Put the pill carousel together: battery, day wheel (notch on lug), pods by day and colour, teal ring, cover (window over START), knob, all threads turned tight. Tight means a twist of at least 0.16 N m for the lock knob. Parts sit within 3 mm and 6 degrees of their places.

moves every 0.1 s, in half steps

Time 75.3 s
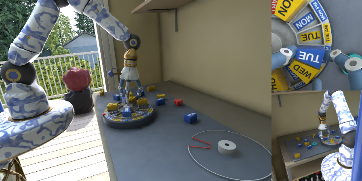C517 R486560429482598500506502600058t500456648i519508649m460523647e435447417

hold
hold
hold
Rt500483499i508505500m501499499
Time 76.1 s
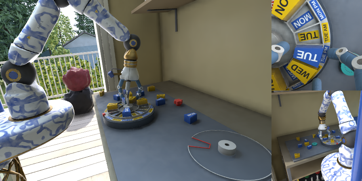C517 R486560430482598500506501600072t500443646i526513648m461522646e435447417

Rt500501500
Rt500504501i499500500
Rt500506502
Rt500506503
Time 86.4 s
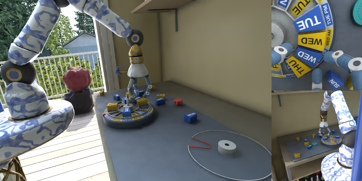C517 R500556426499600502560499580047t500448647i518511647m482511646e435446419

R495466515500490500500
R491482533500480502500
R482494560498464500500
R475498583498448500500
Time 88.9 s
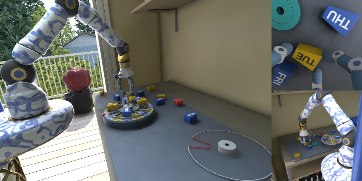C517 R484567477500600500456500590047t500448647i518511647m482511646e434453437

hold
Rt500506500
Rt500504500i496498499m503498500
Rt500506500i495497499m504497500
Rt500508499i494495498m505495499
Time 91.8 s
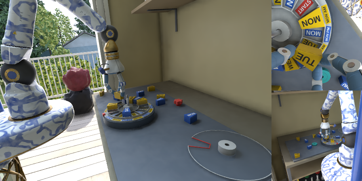C517 R475550427500600499443501582032t500454647i511507646m489507647e414435411

R500528500
R498530500
R498526500
R500518500
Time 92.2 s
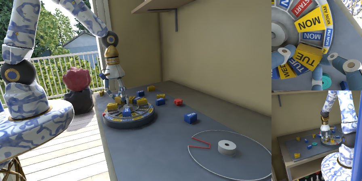C517 R475556427500600499443501582032t500454647i511507646m489507647e418436412

R500514500
R500510500
R500506500
hold
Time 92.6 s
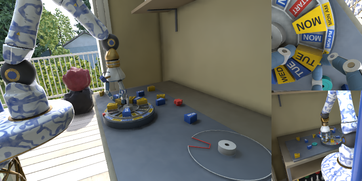C517 R475558427500600499443501582032t500454647i511507646m489507647e420437412

hold
hold
Rt500488499i506504499m494504499
Rt500481498
Rt500477498i506504499m494504499
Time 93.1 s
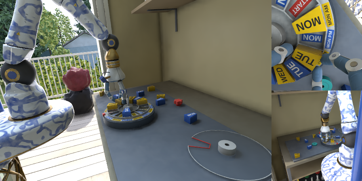C517 R475559427500600499443501582039t500448646i513508645m487508646e420437412

Rt500495500i506503501m494503501
Rt500508501i503501501m497501501
Rt500518501i501500501m499500501
Rt500512501
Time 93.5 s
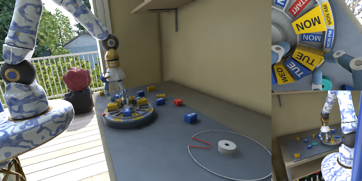C517 R475559427500600499443501582052t500443646i519511646m481511646e420437412

Rt500502500
Rt500496500m501499500
hold
hold
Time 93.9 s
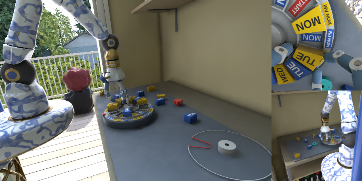C517 R475559427500600499443501582047t500448647i519511646m482511646e420437412

hold
R500480500
R500464502
R496464516
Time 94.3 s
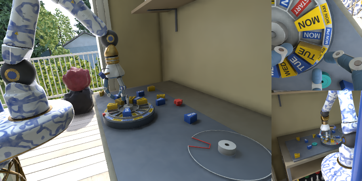C517 R475554427500600499443501582047t500448647i519511646m482510646e417436411

R494470538502502500500
R489484567502506500500
R483496595500508500500
R480508608500508500500
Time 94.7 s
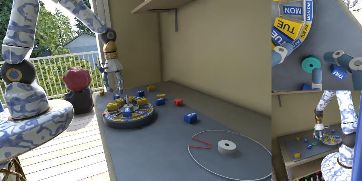C517 R472551444500600499447501585047t500448647i519511646m482510646e415435415

R479520612502508500500
R479534610502508500500
R481544600502508500500
R485538577502506500500
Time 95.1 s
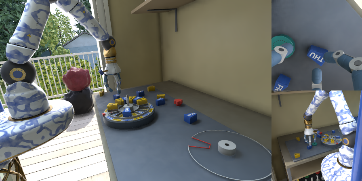C517 R467559467500600499452501588047t500448647i519511646m482510646e420440426

R491524547502504500500
R495512521
hold
hold
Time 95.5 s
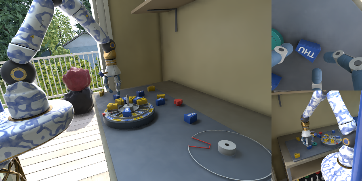C517 R466561471500600500453500588047t500448647i519511646m482510646e423442430

hold
R500510498
R500522500
R502526500
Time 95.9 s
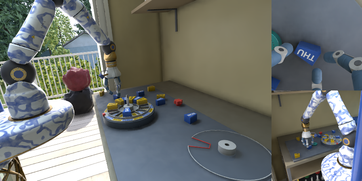C517 R466564471500600500453500588047t500448647i519511646m482510646e424443431

R500524500
R500514500
R500504500
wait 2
Rt500507500i493496501m506496501
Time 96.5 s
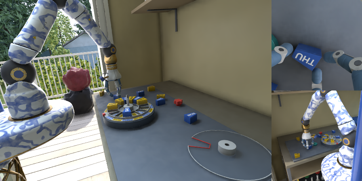C517 R466567471500600500453500588046t500448647i518511646m482510646e425444432

hold
Rm505497500
Rt500504500i497498499m504498499
Rt500506499i496497498m505497497
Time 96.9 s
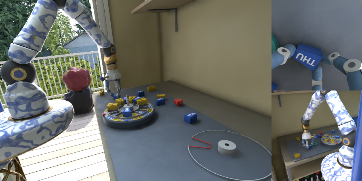C517 R466567471500600500453500588036t500453647i513508647m487508648e425444432

Rt500508499i495495497m506495496
Rt500509499i495494497m506494496
Rt500510499m505493497
Rt500511498i496493497m504492497
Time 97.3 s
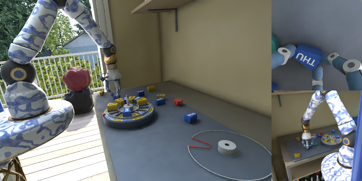C517 R466567471500600500453500588033t500454647i511507647m489508646e425444432

hold
hold
R503494497500502500500
R506486491500508500500
R518474473500524500500
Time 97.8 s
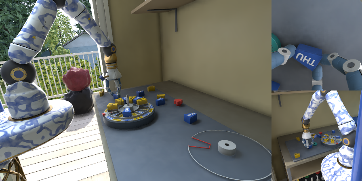C517 R466566471500600500454500589032t500454647i511507647m489507646e425444431

R531462454500542500500
R543450436500558502500
R552444426498570502500
R555442422498572502500
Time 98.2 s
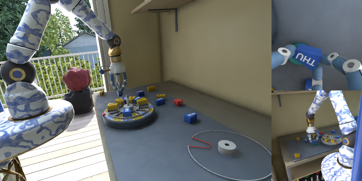C517 R476555457499600500496500600032t500454647i511507647m489507646e422440425

R555442420500572502500
R553450420500574502500
R553460422498574502500
R553476422498572502500
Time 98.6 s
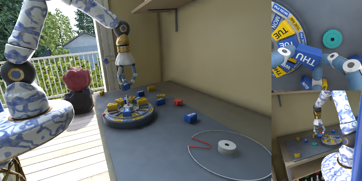C517 R488544440498600500551501586032t500454647i511507647m489507646e422439420

R555488422500572502500
R555494420500572500500
R553500422500572500500
R550512423500570500500e541526499
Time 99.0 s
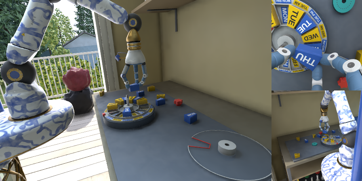C517 R500542422497600502589502545032t500454647i511507647m489507646e429442418

R549524429500564500500
R536534449500548500500
R522536466500530500500
R509524486500514500500
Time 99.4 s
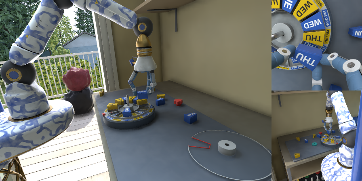C517 R509549411497600503600503509032t500454647i511507647m489507646e438449417

hold
R500500500498500498500
R500498500
hold
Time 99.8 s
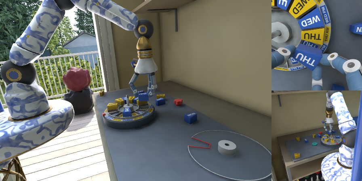C517 R509550410498600503600502507032t500454647i511507647m489507646e439449417

hold
hold
R500514500
R502526502502498500500
R502528502
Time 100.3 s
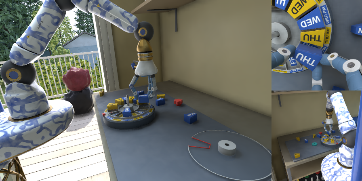C517 R509553410498600503600502507032t500454647i511507647m489507646e440450417

R500526500
R500520500
R500514500
R500510500
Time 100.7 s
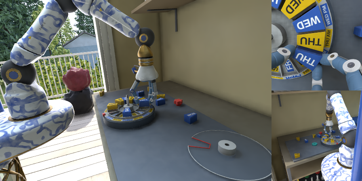C517 R509558410498600503600502508032t500454647i511507647m489507646e442452417

R500506500
hold
hold
hold
Rt500490500i506504499m494504499
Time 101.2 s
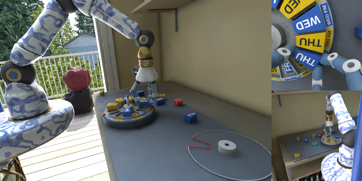C517 R509559410498600503600502508032t500454647i511507647m489507646e442452418

Rt500485499
Rt500483499i506504499m494504499
Rt500496500i506503501m494503501
Rt500506500i503501501m497501501
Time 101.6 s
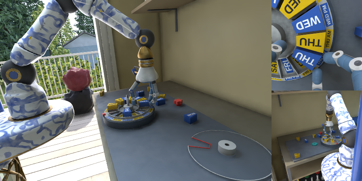C517 R509559410498600503600502508053t500438646i518511645m483511645e442452418

Rt500511500i501500501
Rt500509501m500499501
Rt500503501
hold
Rt500499500
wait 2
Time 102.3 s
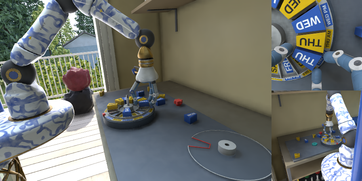C517 R509559410498600503600502508047t500448647i519511646m482511647e442452418

R498482500
R500464502
R509462514498504500500
R520472531498508500500
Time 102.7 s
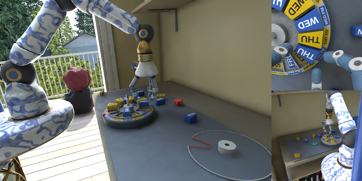C517 R510553412498600503600502507047t500448647i519511646m482511647e440450418

R537486555498516500500
R552496579498522500500
R561508592498526500500
R563520594498528498500
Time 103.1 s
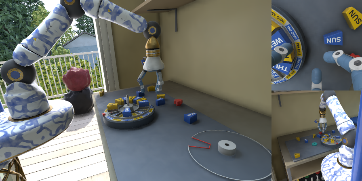C517 R520552428498600501600502491047t500448647i519511646m482511647e445458426

R559534593498526498500
R556544587498524498500
R543538565498518498500
R526526541500512498500
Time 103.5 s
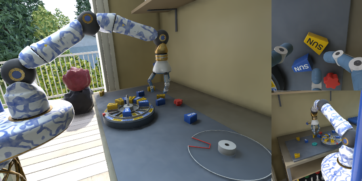C517 R531559445499600499597501475047t500448647i519511646m482511647e454474435

R512512519
R505504505500502498500
hold
hold
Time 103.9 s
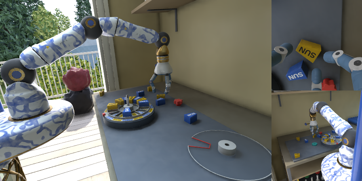C517 R533562449500600499596500470047t500448647i519511646m482511647e455477436

R500510500
R500522500
R500528498
R498526498
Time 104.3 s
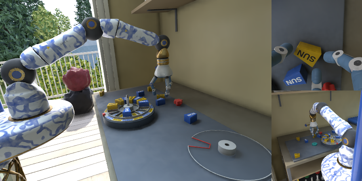C517 R533565449500600499596500471047t500448647i519511646m482511647e456479436

R498514500
hold
hold
hold
Rt500507500i493496500m507496500
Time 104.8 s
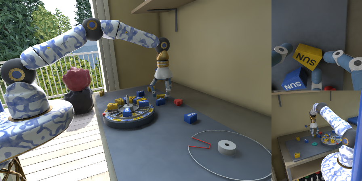C517 R533568448500600500596500471047t500448647i518511646m482510647e456479436

hold
hold
Rt500504500i496498500m504498500
Rt500506499i496496500m505496499
Rt500508498i495495499m505495498
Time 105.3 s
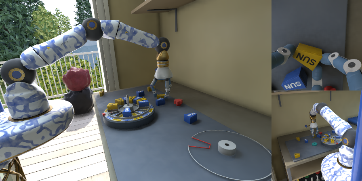C517 R533567448500600500596500471035t500453647i512508648m488508648e456479436

Rt500509498i495494498m505494497
Rt500510497i496494496m505493495
R500500500t500511498i497494496m503493496
hold
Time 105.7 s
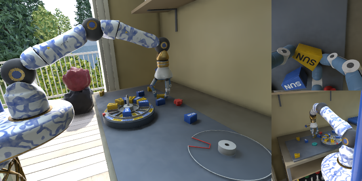C517 R533568448500600500596500471032t500454646i511507647m489507646e456479436

hold
hold
R500494500
R500486500
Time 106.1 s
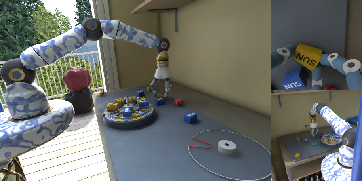C517 R533567448500600500596500471033t500454646i511507646m489507646e456479436

R497472497500502500500
R492460490500506500500
R474450471500522500500
R453444453500540500500
